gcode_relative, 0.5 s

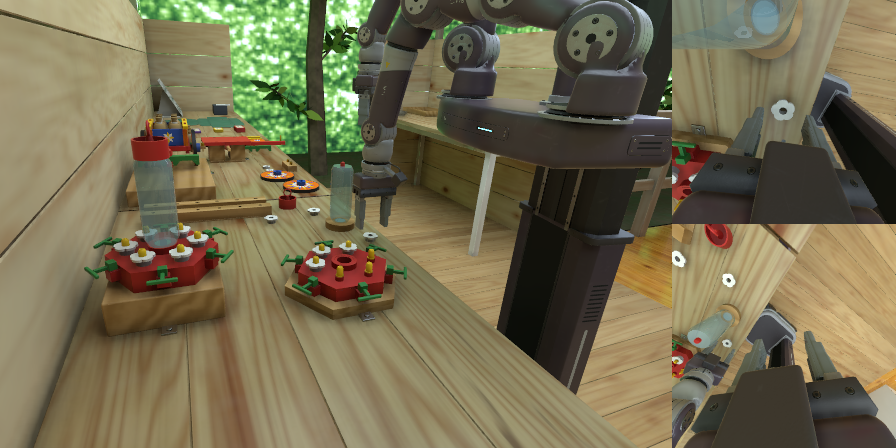R 233 -422 265, 0 0 -100, -57 -82 0, 56. L 280 -154 50, 0 0 -100, -99 -16 0, 56. Base. Camera 564 734 405, -20 -91 -37, -98 20 4

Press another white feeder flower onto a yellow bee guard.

T2 G91 G1 X0.4 Y0.3 Z-8.1 A0.2 B-0.1 C-0.7 S56.0
